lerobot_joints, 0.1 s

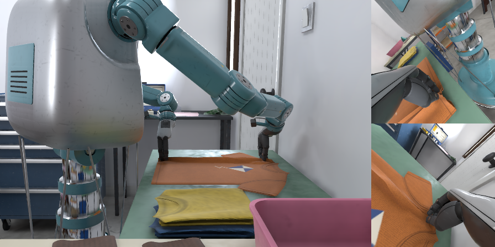R joints 44 33 -35 56 73 -55 -49, 574 -305 802, 0 0 -100, 72 69 0, 0, tips 16 42 123, 21 56 125, 5 54 123. L joints 62 13 -94 83 95 -60 -73, 311 -38 803, 0 0 -100, 70 71 0, 0, tips 13 -43 122, 21 -55 124, 4 -55 124. Torso joints 347. Base. Camera -451 -872 1097, 72 68 -15, 69 -73 1
{"right_j1.pos": 44.1, "right_j2.pos": 33.2, "right_j3.pos": -34.5, "right_j4.pos": 56.1, "right_j5.pos": 72.6, "right_j6.pos": -54.9, "right_j7.pos": -48.9, "right_grip.pos": 0, "right_thumb_x.pos": 16.1, "right_thumb_y.pos": 41.8, "right_thumb_z.pos": 122.8, "right_index_x.pos": 21.2, "right_index_y.pos": 56.2, "right_index_z.pos": 124.7, "right_middle_x.pos": 5.1, "right_middle_y.pos": 54.4, "right_middle_z.pos": 123.1, "left_j1.pos": 62.2, "left_j2.pos": 12.6, "left_j3.pos": -93.9, "left_j4.pos": 83.0, "left_j5.pos": 94.7, "left_j6.pos": -60.4, "left_j7.pos": -73.0, "left_grip.pos": 0, "left_thumb_x.pos": 12.6, "left_thumb_y.pos": -43.2, "left_thumb_z.pos": 122.3, "left_index_x.pos": 20.6, "left_index_y.pos": -55.1, "left_index_z.pos": 124.5, "left_middle_x.pos": 4.0, "left_middle_y.pos": -54.6, "left_middle_z.pos": 124.0, "t1.pos": 346.7, "forward.pos": 0.0, "left.pos": 0.0, "turn_left.pos": 0.0}

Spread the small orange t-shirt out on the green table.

{"right_j1.pos": 44.4, "right_j2.pos": 34.1, "right_j3.pos": -34.4, "right_j4.pos": 58.5, "right_j5.pos": 72.3, "right_j6.pos": -56.3, "right_j7.pos": -46.8, "right_grip.pos": 0, "right_thumb_x.pos": 19.9, "right_thumb_y.pos": 72.8, "right_thumb_z.pos": 105.7, "right_index_x.pos": 19.5, "right_index_y.pos": 34.5, "right_index_z.pos": 114.3, "right_middle_x.pos": 5.0, "right_middle_y.pos": 46.3, "right_middle_z.pos": 119.2, "left_j1.pos": 63.4, "left_j2.pos": 13.5, "left_j3.pos": -93.3, "left_j4.pos": 85.2, "left_j5.pos": 94.9, "left_j6.pos": -61.3, "left_j7.pos": -71.5, "left_grip.pos": 0, "left_thumb_x.pos": 19.5, "left_thumb_y.pos": -73.2, "left_thumb_z.pos": 106.1, "left_index_x.pos": 19.5, "left_index_y.pos": -33.1, "left_index_z.pos": 113.5, "left_middle_x.pos": 4.8, "left_middle_y.pos": -44.5, "left_middle_z.pos": 118.8, "t1.pos": 346.9, "forward.pos": -0.1, "left.pos": 0.0, "turn_left.pos": 0.0}
